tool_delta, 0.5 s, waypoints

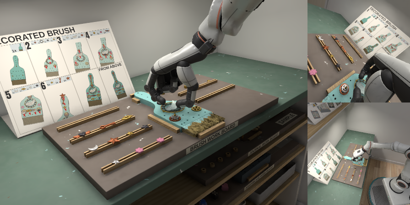R 34 344 735, -3 100 1, -89 -3 45, 17, tips 24 39 154, 25 92 156, 9 63 93, -14 59 82, -32 59 74. Base. Camera 1205, -2 41 91, 100 4 0

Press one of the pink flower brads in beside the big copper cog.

R621476502501501455489t500506500i501494501m499499513r500498511l501497511
